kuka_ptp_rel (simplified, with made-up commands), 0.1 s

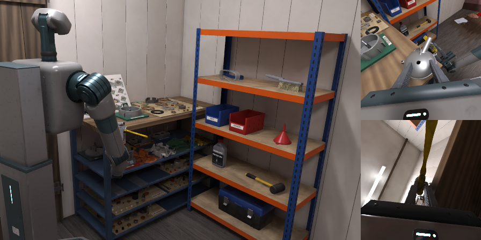R joints 27 -5 -66 34 -143 -96 -79, 582 68 856, 46 26 85, 48 74 -48, 21. L joints 86 64 -115 127 -144 24 40, 562 191 904, 50 -58 -64, -78 -63 -4, 58. Torso joints 715. Base. Camera -822 -1152 1470, 84 47 -28, 50 -86 4

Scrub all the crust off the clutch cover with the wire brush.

R: PTP_REL {A1 0.83, A2 -0.81, A3 0.21, A4 -3.06, A5 0.30, A6 -1.30, A7 1.57}
R: GRIP(0.3)
L: GRIP(57.5)
